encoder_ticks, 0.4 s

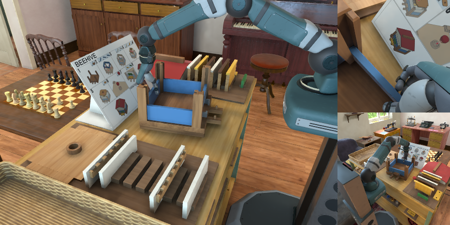R joints -8 57 62 60 -7, 655 93 98, -56 -15 -81, 78 21 -59, 12, tips 16 41 124, 23 67 96, 5 70 102. Torso joints 634. Base. Camera 192 964 611, 35 -77 -53, -91 -42 0
1959,2694,2755,2730,1966,12,16,41,124,23,67,96,5,70,102,634,0,0,2048

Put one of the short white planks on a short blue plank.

1958,2685,2750,2743,1966,9,16,44,123,23,68,96,5,69,102,634,0,0,2048
